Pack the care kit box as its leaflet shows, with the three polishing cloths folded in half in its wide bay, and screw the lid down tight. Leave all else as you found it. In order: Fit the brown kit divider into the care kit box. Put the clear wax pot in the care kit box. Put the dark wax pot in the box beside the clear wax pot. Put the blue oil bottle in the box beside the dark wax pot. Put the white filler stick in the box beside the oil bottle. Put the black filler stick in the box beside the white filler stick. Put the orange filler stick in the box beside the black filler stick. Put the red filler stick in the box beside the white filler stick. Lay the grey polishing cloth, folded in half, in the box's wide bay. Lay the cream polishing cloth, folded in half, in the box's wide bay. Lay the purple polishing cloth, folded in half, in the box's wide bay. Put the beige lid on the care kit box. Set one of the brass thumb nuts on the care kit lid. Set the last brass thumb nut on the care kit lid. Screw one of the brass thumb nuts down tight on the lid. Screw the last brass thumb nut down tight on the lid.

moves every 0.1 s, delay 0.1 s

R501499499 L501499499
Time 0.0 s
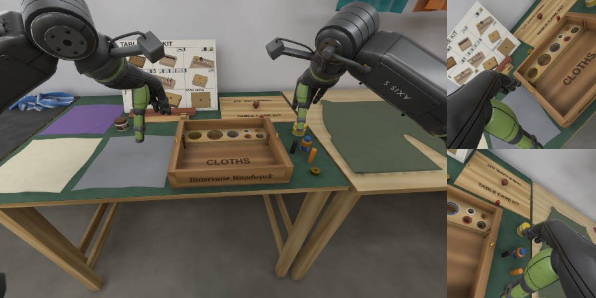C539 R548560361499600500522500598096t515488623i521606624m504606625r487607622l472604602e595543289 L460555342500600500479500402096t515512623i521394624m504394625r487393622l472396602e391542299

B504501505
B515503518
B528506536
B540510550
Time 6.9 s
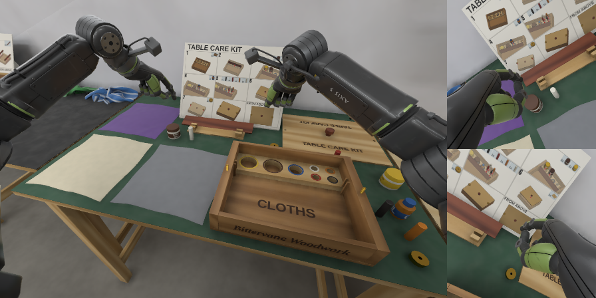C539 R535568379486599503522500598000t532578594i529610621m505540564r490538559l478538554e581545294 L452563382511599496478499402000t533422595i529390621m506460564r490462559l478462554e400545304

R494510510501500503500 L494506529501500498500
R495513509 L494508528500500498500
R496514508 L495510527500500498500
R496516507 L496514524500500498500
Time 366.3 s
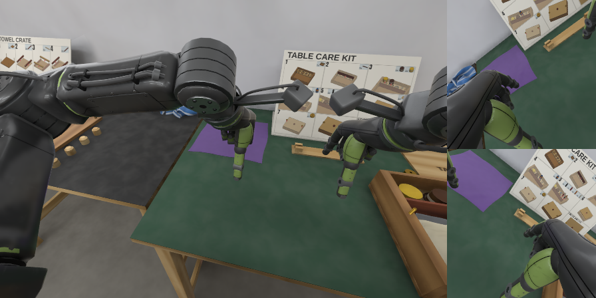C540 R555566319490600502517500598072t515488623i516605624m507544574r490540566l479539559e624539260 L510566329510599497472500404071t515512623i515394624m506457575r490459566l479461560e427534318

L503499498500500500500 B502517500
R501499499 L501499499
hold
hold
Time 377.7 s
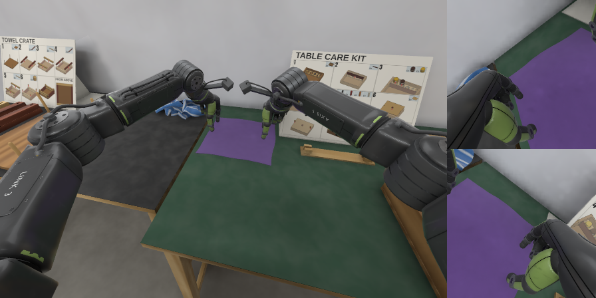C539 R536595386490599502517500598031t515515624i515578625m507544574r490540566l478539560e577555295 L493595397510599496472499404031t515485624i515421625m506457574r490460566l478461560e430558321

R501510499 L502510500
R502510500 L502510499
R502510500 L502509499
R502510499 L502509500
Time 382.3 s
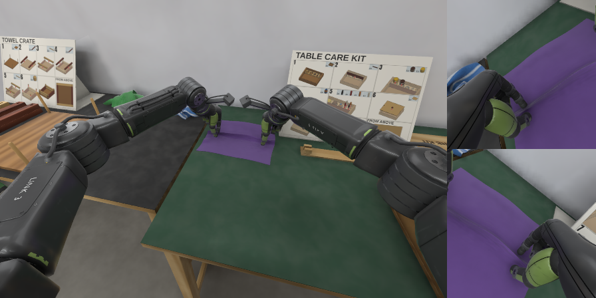C539 R537604387490599502517500598008t515530624i515563625m506543574r490540566l479539559e577560295 L494605398510599497473500404000t516465623i517444624m507456566r490459559l478460553e431563321

Rt500505500i501495500 L501501499t503478491i504521490m500499498r500499498l500499499
R500502498t500504500i501495500 L501501498t502479491m500500497l500499498
Rt500504500i501494500 Lm500500497r500499497
Rt500504500i500495499 L500502499t503479491i504521490m500500498l500499498
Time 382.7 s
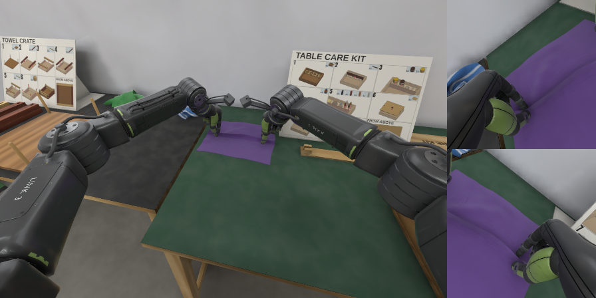C539 R537604388490599503518499598001t515536624i516561626m506544575r490540566l479539560e577561295 L495605398510599497472500404000t515461622i517447623m507456565r490458558l478459552e431564321

Rt500504500i500497499 L500502499t503478490
R500502498t500504500 Li505522489
R500502498t500505500
Rt500505500
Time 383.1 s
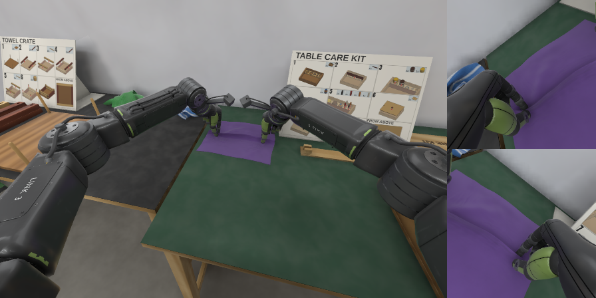C539 R537604388490599503518499598000t515540625i515560626m506544575r490540566l479539560e577561295 L495605399511599497473500404000t515461622i517447624m507455563r490457556l478458551e431564321

Rt500505500
Rt500504500
Rt501506497i502490497m500500499
Rt502516493i504480493m500500497r500500497l500501498
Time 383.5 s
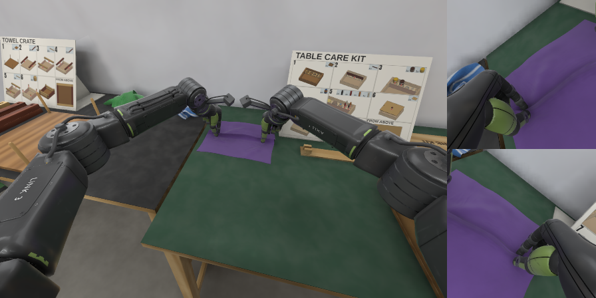C539 R537604388490599503518499598000t515544625i515560626m506544575r490540566l479539560e577561295 L495605399511599497473500404000t515461622i517447624m507455563r490457556l478458551e431564321

Rt503528487i506469486l501500497
Rt503530486i505469485m500500497
Rm500500497r500500497l501501497
R500502499m500500497l501500498
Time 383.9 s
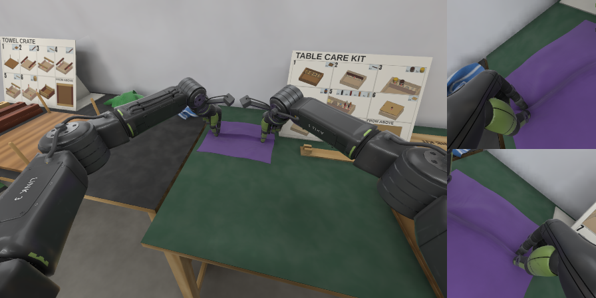C539 R537604388490599503517499598000t516545625i516558626m506544571r490540563l479539557e577561295 L495605399511599497473500404000t515461622i517447624m507455563r490457556l478458551e431564321

Rm500500497r500500497l500500498
Rm500500497r500500497l500500498
Rm500500497l500500498
Rm500500497r500501497l500501498
Rm500500497l500501498
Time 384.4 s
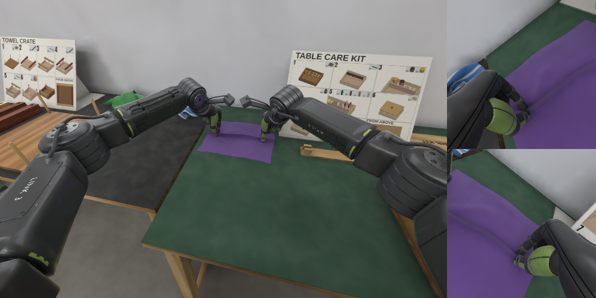C539 R537604388490599503517499598000t516545625i516558626m506544567r491540559l479540554e577561295 L495605399511599497473500404000t515461622i517447624m507455563r490457556l478458551e431564321

Rm500500497r499501498
Rr499501499
Rm500501498r499501499l500501499
Rr500501499
Rr500501499
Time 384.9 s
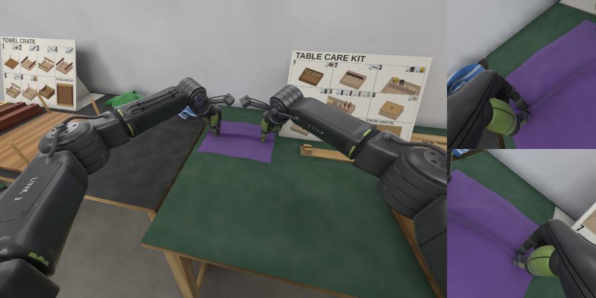C539 R537604388490599503517499598000t516545625i516558626m506545563r490542557l478541551e577561296 L495605399511599497473500404000t515461622i517447624m507455563r490457556l478458551e431564321

Rr500502499
hold
R500501499
R500499498 L500500499
R500496498 L500497498
R500493498 L500493498t503477490
R500489498 L500489498
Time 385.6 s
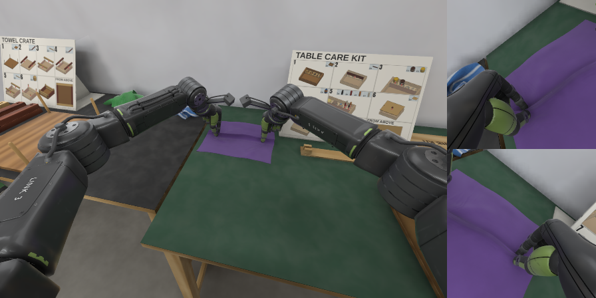C539 R537604387490599502518500598000t516545625i516558626m506545563r490543556l478542551e577560295 L495605398510599497473500404000t515461622i517447624m507455563r490457556l478458551e431563321

R500487498 L500487498i505523489
R500488498 L501488498
R500489498 L501490498
R501489498 L501490498t503476489i505523488m500499499
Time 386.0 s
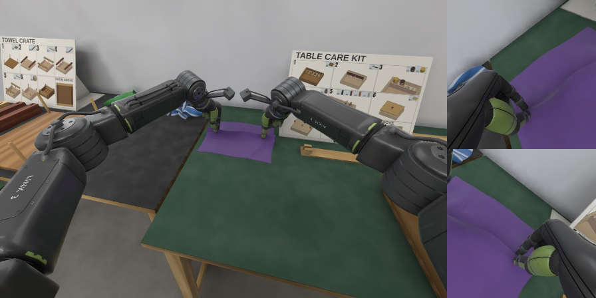C539 R537599387490599502517500598000t516545625i516558626m506545563r490543556l478542551e577558295 L495600398510599497473500404000t515462623i517448624m507455563r490457556l478458551e431562321

R501489498 L500489498
R501490498 L500489498
R500492498 L500492499
R500495499 L501495499
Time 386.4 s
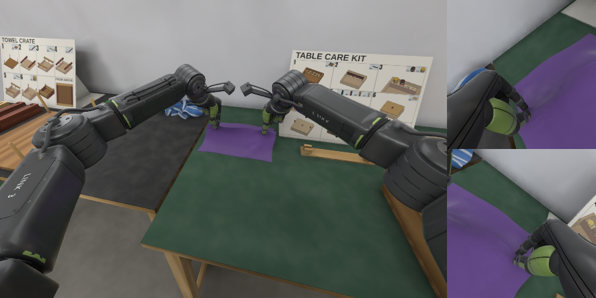C539 R537595386490599502517500598000t516545625i516558626m506545563r490543556l478542551e577556295 L494596398510599497473500404000t515462623i517448624m507454562r490457556l478458551e431560321

L501497499
hold
hold
R501496498 L500496498
R501493497 L500493497
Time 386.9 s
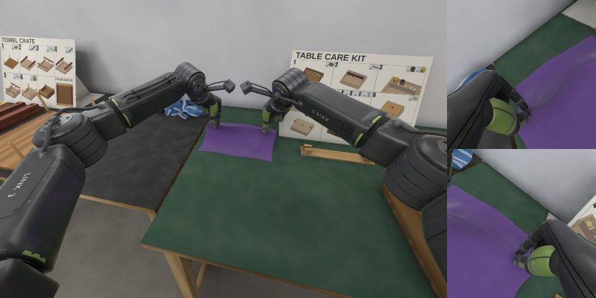C539 R537595387490599502517500598000t516545625i516558626m506545563r490543556l478542551e577555295 L495595398510599497473500404000t515462623i517448624m507454562r490457556l478458551e431559321

R500490497 L500489497
R500487497 L500486497
R500483496 L500483496
R500479495 L500480495
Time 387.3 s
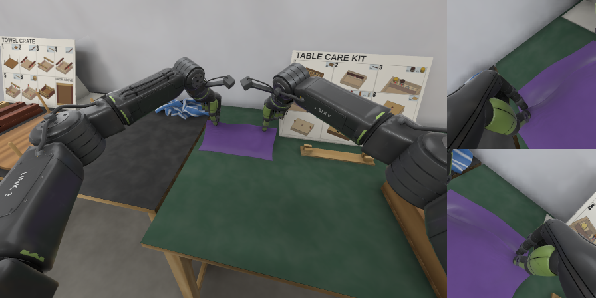C539 R537591386490599502517500598000t516545625i516558626m506545563r490543556l478542551e577553295 L494592397510599497473500404000t515462623i517448624m507454562r490457556l478458551e431558321

R500476494 L500476494
R500473493 L500473493
R501473491 L501473490e501485499
R501473488 L501472488e499484498
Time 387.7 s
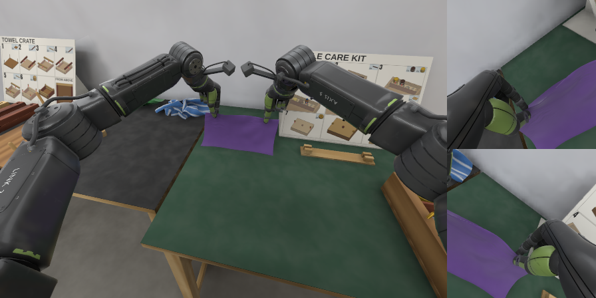C539 R536581384490599502517500598000t516545625i516558626m506545563r490543556l478542551e577548294 L494582395510599497473500404000t515462623i517448624m507454562r490457556l478458551e430554320

R501475485 L500473485
R501476483500499500500 L501475483500501501500
R501478481500498499500 L501478481500502501500
R502479479 L501478479
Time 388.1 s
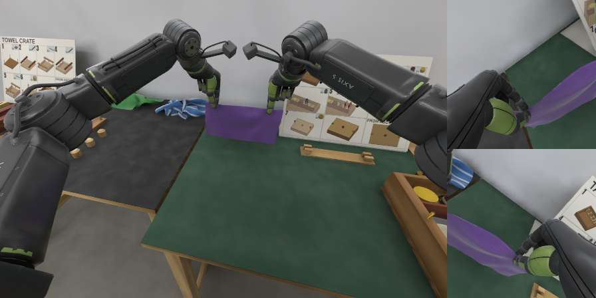C539 R536570378490599502517499599000t516545625i516558626m506545563r490543556l478542551e581543292 L494571389510599497472500404000t515462623i517448624m507454562r490457556l478458551e428548319

R503480478499499500500 L502480478500501501500
R503482477499498500500 L503481477500502501500
R504482476 L504482476
R505484475500499499500 L505484475500501500500
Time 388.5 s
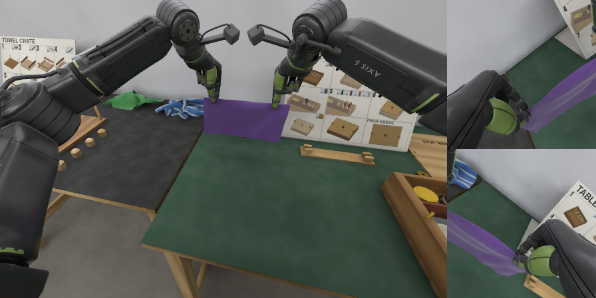C539 R537562369491600502514500599000t516545625i516558626m506545563r490543556l478542551e587538288 L495562380509600497469500405000t515462623i517448624m507454562r490457556l478458551e426544318

R507487475500498499500 L507486474500502501500
R508489474 L508488473e497491496
R509491474499499500500 L509490473500501500500
R510492474499498500500 L509492473500501500500
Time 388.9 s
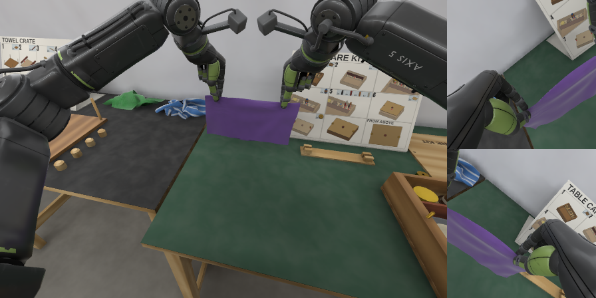C539 R540556358492600502512499599000t516545625i516558626m506545563r490543556l478542551e594536283 L497556369508600497468500405000t515462623i517448624m507454562r490457556l478458551e424540316

R511494473 L510494473500502501500
R511496473500499499500 L511495473
R511496473500499499500 L512495473500501500500
R511495473499498500500 L512496473500502500500
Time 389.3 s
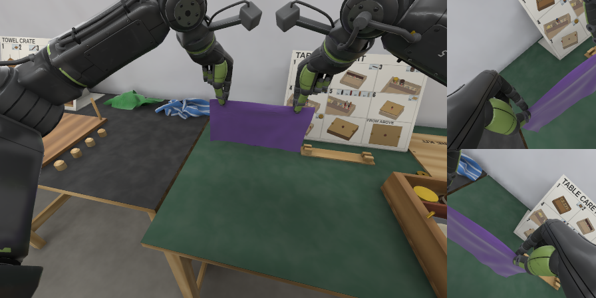C539 R544554347492600502510499599000t516545625i516558626m506545563r490543556l478542551e602535278 L501554357507600498466500406000t515462623i517448624m507454562r490457556l478458551e423538315

R511495473499498500500 L511496472
R511496474 L511496473500501501500
R511496474500499499500 L511496473500502501500e506491499
R511496474500498499500 L511496473e506489498
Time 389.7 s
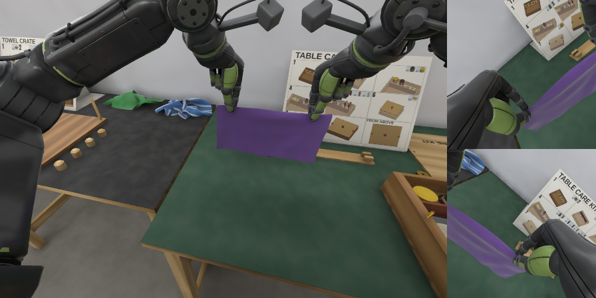C539 R549552335493600501508499600000t516545625i516558626m506545563r490543556l478542551e610535271 L506553346506600498464501407000t516462623i517448624m507454562r490457556l478458551e425536315

R511496474499498499500 L511495473500501500500
R511496473 L511496472500502501500
R511496473499499500500 L510496472
R510495474500498500500 L510496473
